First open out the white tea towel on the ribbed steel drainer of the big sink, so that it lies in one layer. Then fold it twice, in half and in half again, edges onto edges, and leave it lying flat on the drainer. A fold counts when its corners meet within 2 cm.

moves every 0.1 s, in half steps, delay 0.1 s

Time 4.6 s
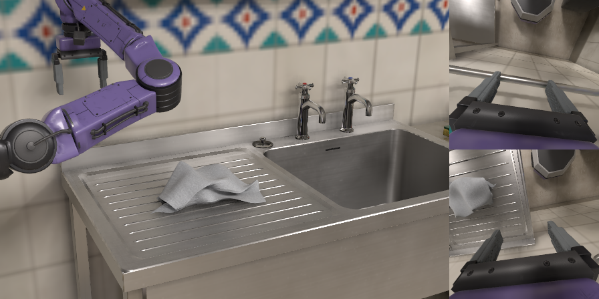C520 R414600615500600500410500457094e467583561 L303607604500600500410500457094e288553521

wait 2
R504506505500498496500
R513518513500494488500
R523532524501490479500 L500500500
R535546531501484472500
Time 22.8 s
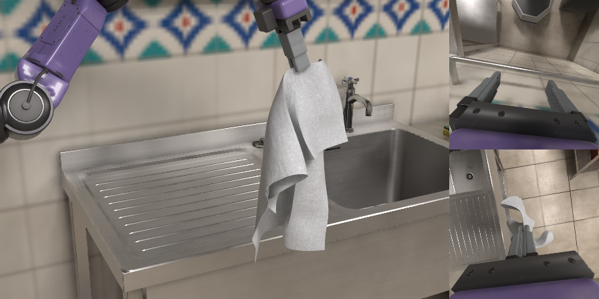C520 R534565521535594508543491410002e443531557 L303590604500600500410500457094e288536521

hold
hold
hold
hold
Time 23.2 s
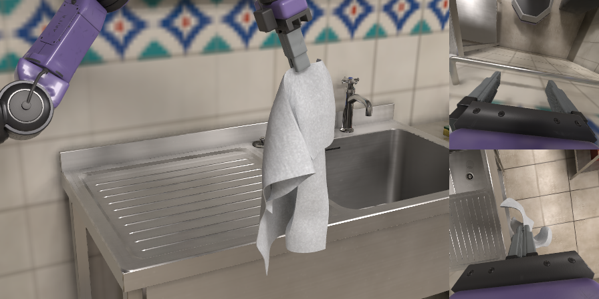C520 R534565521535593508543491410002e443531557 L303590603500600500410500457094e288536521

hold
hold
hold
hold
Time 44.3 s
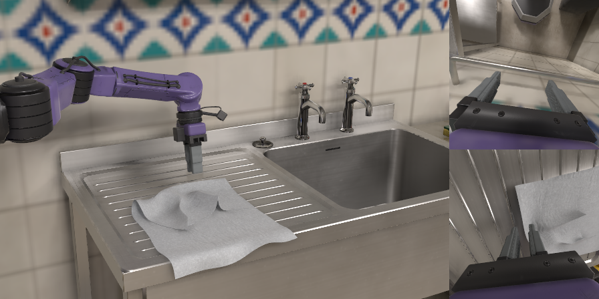C520 R481659636508598484543483411028e411584594 L303590604500600500410500457094e288536521

R523450401516500508506
R528456390514500508500
R530458387514500508504
R531466385514500508500
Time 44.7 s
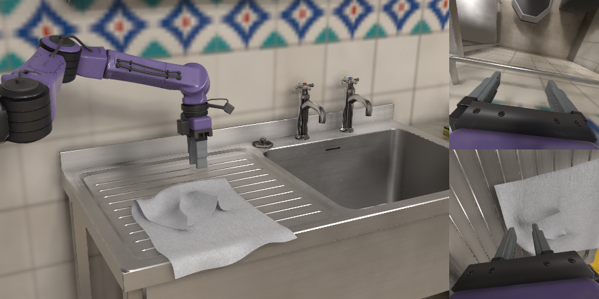C520 R484651622504600494543493410034e407575593 L303590604500600500410500457094e288536521

R533474386516500508500
R535486386520500510500
R537496387521500511500
R538504385523500512500
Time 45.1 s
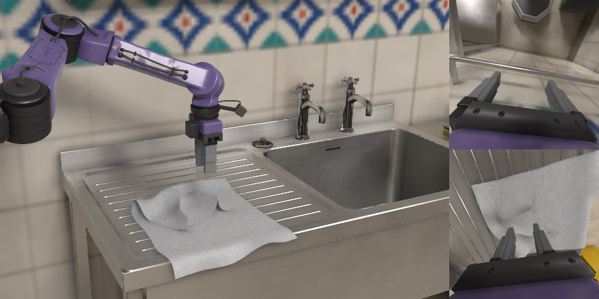C520 R490646602499600504543504410038e411563591 L303590604500600500410500457094e288536521

R540508386523500512500
R541510387523500512500
R540510389523500512500
R539512388523500512500
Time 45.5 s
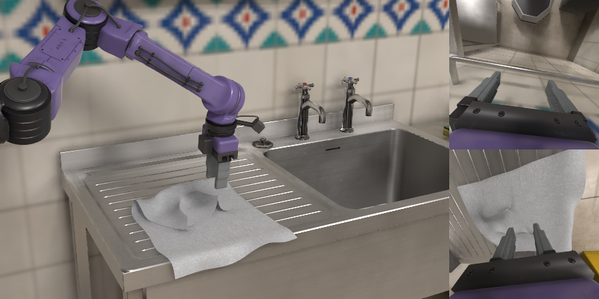C520 R497647580491598520542522412038e432554583 L303590604500600500410500457094e288536521

R538514389526500511500
R536520400529500513500
R535526413533500515500
R533534424536500518500
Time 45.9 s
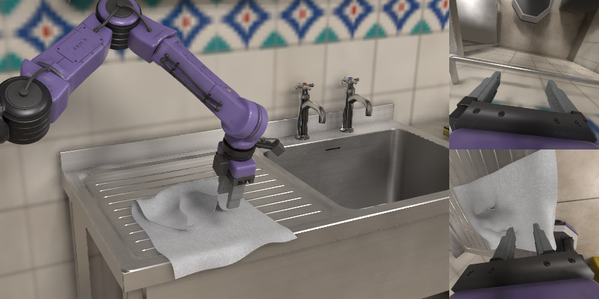C520 R503649563484593533540537416038e447553575 L303590604500600500410500457094e288536521

R531538430538500519500
R529544433540500520500
R528546440541500518500e582608428
R521548454541502518500e565622437
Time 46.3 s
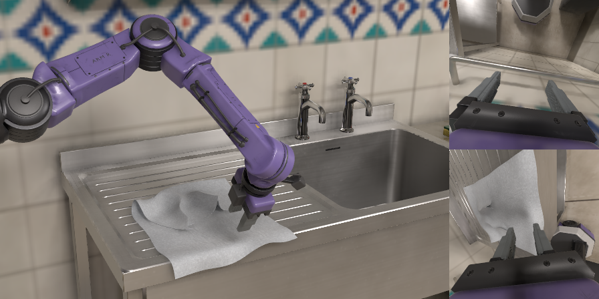C520 R509656550474581553535559427038e466563561 L303590604500600500410500457094e288536521

R512550472541502518500
R506550487538502519500
R500546496534502517500
R501530498524502510500
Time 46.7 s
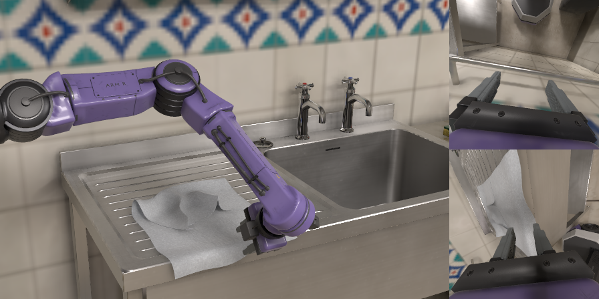C520 R512664544466562570527578444038e476584550 L303590604500600500410500457094e288536521

R500514500
hold
hold
hold
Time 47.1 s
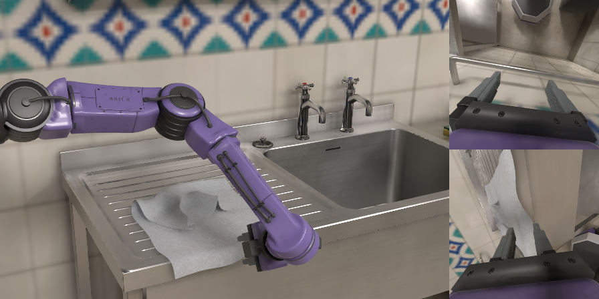C520 R512668544464553577522585452038e477592545 L303590604500600500410500457094e288536521

hold
hold
hold
hold
hold
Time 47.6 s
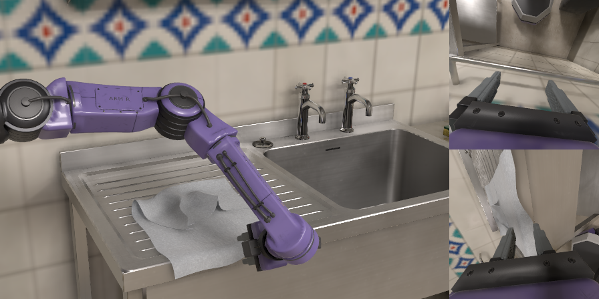C520 R512668544464553577522585452038e477592545 L303590604500600500410500457094e288536521

R494516513500500500515
R491530525500500500526
R484540537
R482536541
R480526544
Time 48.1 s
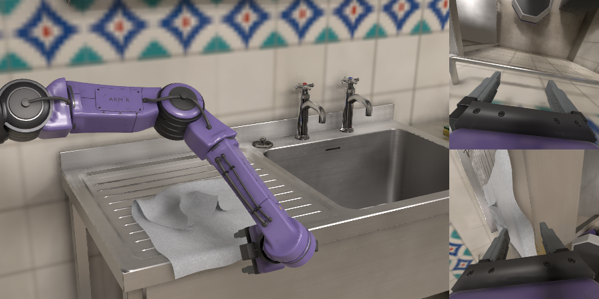C520 R510672547464553577522585452064e477592546 L303590604500600500410500457094e288536521

R481514542
R480504540
R482500533500500500485
R491492518
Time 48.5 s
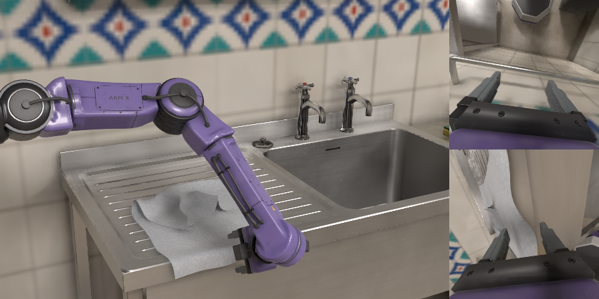C520 R507676556464553577522585452064e476589549 L303590604500600500410500457094e288536521

R502486497500498500478
R509480482
R508480479500500500490
R504480490
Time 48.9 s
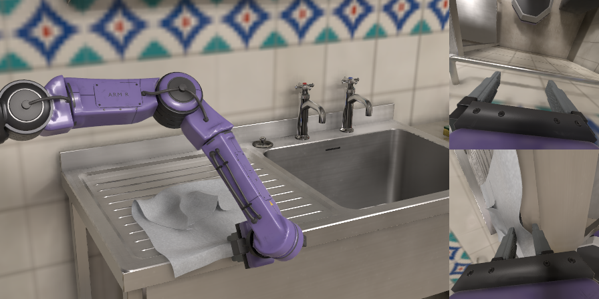C520 R506674556463553577523585452034e476588549 L303590604500600500410500457094e288536521

R499482502
R496486507
hold
hold
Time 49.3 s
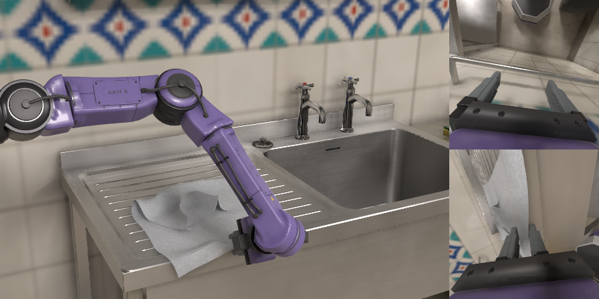C520 R507671555464553577523585452024e476586550 L303590604500600500410500457094e288536521

R500500500
hold
hold
hold
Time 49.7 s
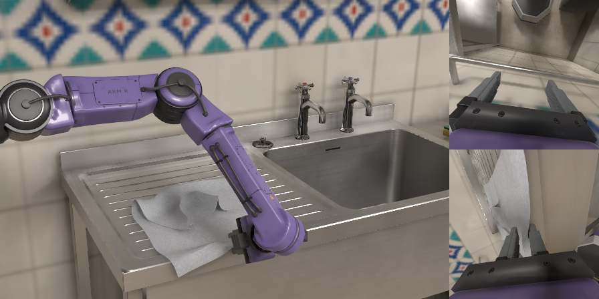C520 R506671556464553577522585452024e476585550 L303590604500600500410500457094e288536521

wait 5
R498496503500500500497
R497492505
R496490510500500500493
R495492509500500500488
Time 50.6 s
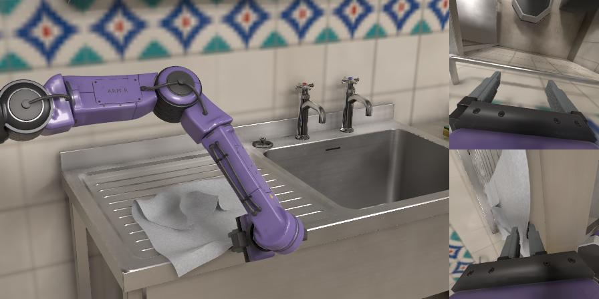C520 R506670556464553577522585452016e476585550 L303590604500600500410500457094e288536521

R496498507
R498500503500498500495
R500504500
hold
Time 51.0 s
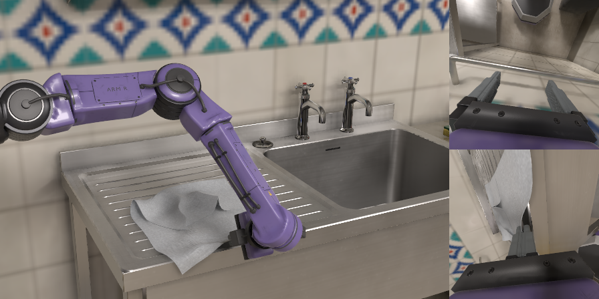C520 R506670557463553577523585452002e476584551 L303590604500600500410500457094e288536521

R499504497
R501502498
R501502498
hold
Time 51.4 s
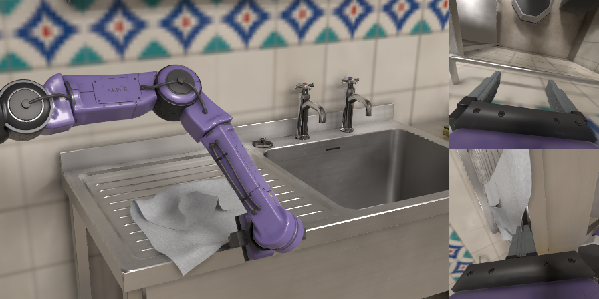C520 R506670557463553577523585453002e476584551 L303590604500600500410500457094e288536521

hold
hold
R497486505485500493500
R494474510473500486500
R492460516462500481500e458402556
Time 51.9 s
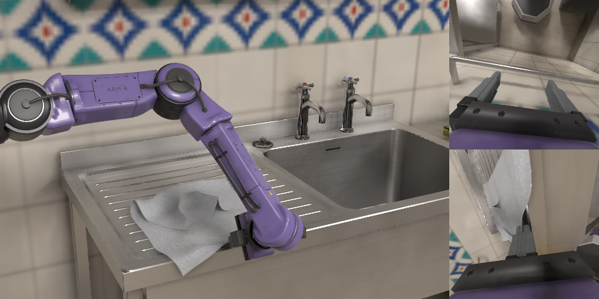C520 R506669558465559573525581447002e474579553 L303590603500600500410500457094e288536521

R490458517459500479500e448410562
R490456520458500481500e437414564
R492456521458500481500
R490454524458500481500
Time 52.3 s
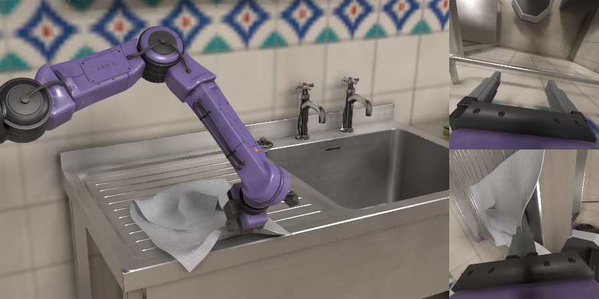C520 R504662561473576558533565431002e467567561 L303590604500600500410500457094e288536521

R489454526458500481500
R488452528458500481500
R487450529458500481500
R487448529460500480500
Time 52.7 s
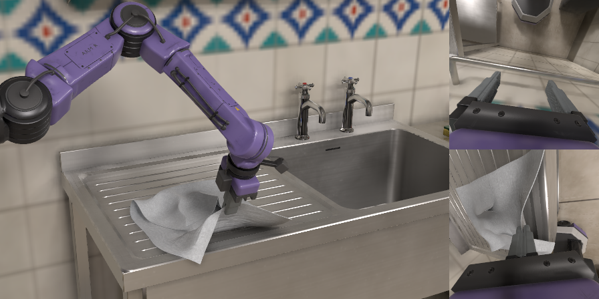C520 R503654565483591537539541417002e452556573 L303590604500600500410500457094e288536521

R486448531460498480500
R485444535464498482500
R484436542465500485500
R482430545466500486500
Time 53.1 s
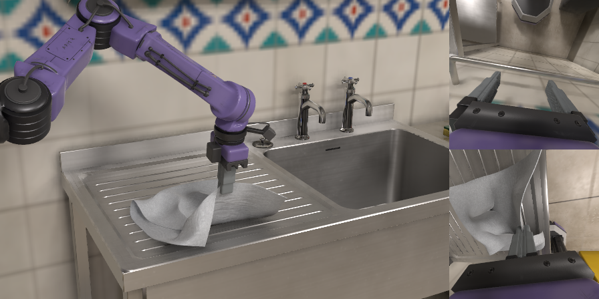C520 R500645571494599515543516411002e433554583 L303590604500600500410500457094e288536521

R481430547467500485500
R482438541471500487500
R485450533477500488500
R492468521485500493500
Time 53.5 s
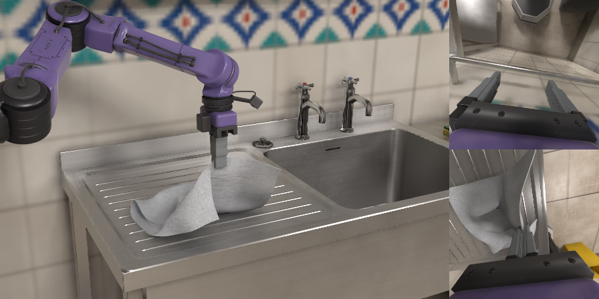C520 R497632579504600494543493410002e413558589 L303590604500600500410500457094e288536521

hold
hold
hold
hold
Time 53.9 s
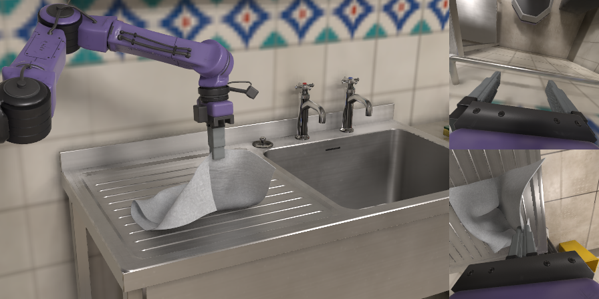C520 R496630580505599491543490410002e411559589 L303590604500600500410500457094e288536521

hold
hold
hold
hold
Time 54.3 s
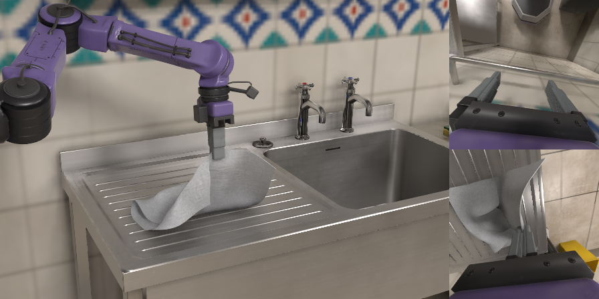C520 R496630580505599491543490410002e411559589 L303590604500600500410500457094e288536521

hold
hold
hold
hold
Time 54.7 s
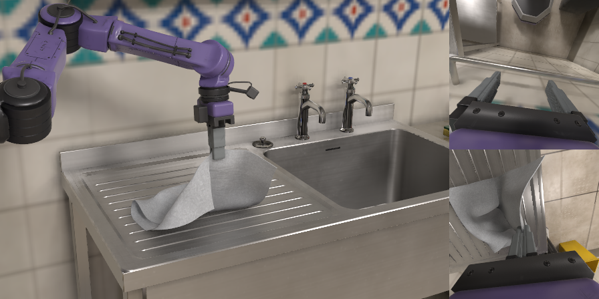C520 R496630580505599491543490410002e411559589 L303590604500600500410500457094e288536521

hold
hold
hold
hold
